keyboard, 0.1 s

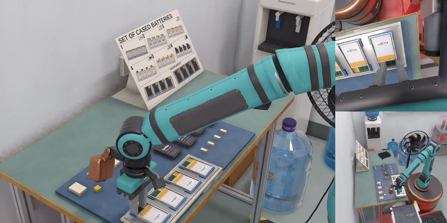R -76 813 826, -1 100 0, -56 0 -83, 26. Camera 863, 0 53 85, 100 0 0

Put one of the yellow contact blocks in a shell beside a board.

> a11 r5 w9
